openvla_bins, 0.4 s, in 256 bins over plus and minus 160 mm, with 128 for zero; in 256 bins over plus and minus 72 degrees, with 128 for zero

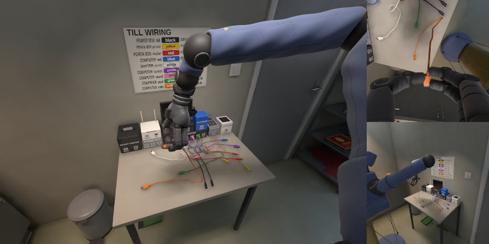R -53 92 579, -24 89 38, 51 45 -73, 6, tips 0 -17 159, 15 10 161, -15 14 162. Base. Head -17 32. Camera 1500, 0 -84 -54

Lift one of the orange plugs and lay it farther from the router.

86 184 143 130 132 126 0 128 128 128 128 128 128 128 128 128 128 128 128 128 128
